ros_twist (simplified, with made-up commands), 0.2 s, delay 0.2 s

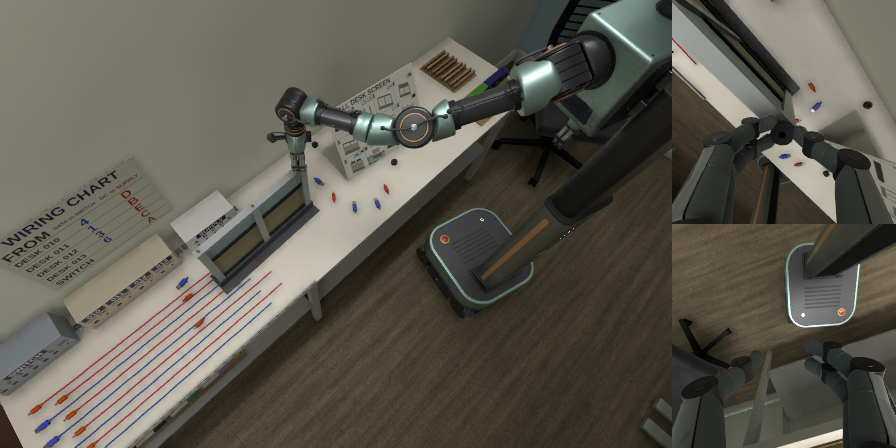R 130 -256 84, -5 4 -100, 2 100 4, 45, tips 0 -31 145, 12 30 146, -12 30 146. L 388 745 295, -3 1 -100, 88 -47 -3, 17, tips 0 17 145, 12 -16 147, -12 -17 146. Base. Camera -274 971 1271, 39 -21 -90, -47 -88 0

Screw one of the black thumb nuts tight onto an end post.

right_twist: {linear: {x: 0.000, y: 0.000, z: 0.000}, angular: {x: 0.00, y: 0.00, z: 0.00}}
right_gripper: {position: 0.045}
right_thumb: {thumb_x: 0.000, thumb_y: 0.000, thumb_z: 0.000}
right_index: {index_x: 0.000, index_y: 0.000, index_z: 0.000}
right_middle: {middle_x: 0.000, middle_y: 0.000, middle_z: 0.000}
left_twist: {linear: {x: -0.005, y: -0.002, z: 0.000}, angular: {x: 0.01, y: 0.00, z: -2.04}}
left_gripper: {position: 0.001}
left_thumb: {thumb_x: 0.000, thumb_y: 0.000, thumb_z: 0.000}
left_index: {index_x: 0.000, index_y: 0.000, index_z: 0.000}
left_middle: {middle_x: 0.000, middle_y: 0.000, middle_z: 0.000}
cmd_vel: {linear: {x: 0.000, y: 0.000}, angular: {z: 0.00}}
